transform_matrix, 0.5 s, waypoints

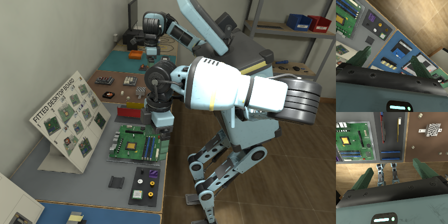R 402 -159 291, 0 0 -100, 0 -100 0, 110. L 431 411 313, 5 7 -100, -24 97 6, 110. Base. Camera 492 896 764, -15 -81 -57, -99 14 7
right matrix: 1.000 -0.001 -0.002 0.402 -0.001 -1.000 0.002 -0.159 -0.002 -0.002 -1.000 0.291; gripper: 0.110
left matrix: -0.970 -0.238 0.054 0.431 -0.234 0.970 0.071 0.411 -0.070 0.056 -0.996 0.313; gripper: 0.110
base: 0.000 0.000 0.000

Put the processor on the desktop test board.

right matrix: 1.000 -0.001 -0.001 0.401 -0.001 -1.000 0.001 -0.159 -0.001 -0.001 -1.000 0.292
left matrix: -0.926 -0.374 0.045 0.379 -0.372 0.927 0.038 0.485 -0.056 0.019 -0.998 0.286
